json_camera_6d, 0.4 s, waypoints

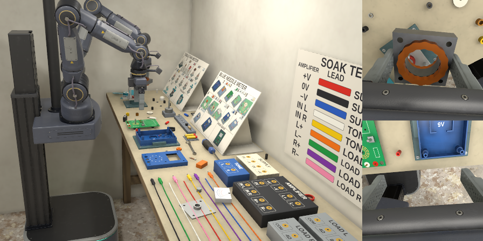R -185 -76 1621, -4 94 34, 29 33 -90, 110. L -210 -224 2059, -3 94 33, -37 30 -88, 78. Base. Camera 646, 3 -94 -34
{"right": {"position": [-0.185, -0.076, 1.621], "rotation": [0.957, -0.064, 0.283, 0.288, 0.331, -0.899], "gripper": 0.110}, "left": {"position": [-0.210, -0.224, 2.059], "rotation": [0.927, 0.154, -0.343, -0.374, 0.299, -0.878], "gripper": 0.078}, "base": [0.000, 0.000, 0.000]}

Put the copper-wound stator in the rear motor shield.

{"right": {"position": [-0.185, -0.076, 1.621], "rotation": [0.957, -0.065, 0.282, 0.288, 0.331, -0.899], "gripper": 0.110}, "left": {"position": [-0.229, -0.242, 2.090], "rotation": [0.999, 0.020, 0.046, 0.037, 0.335, -0.942], "gripper": 0.068}, "base": [0.000, 0.000, 0.000]}
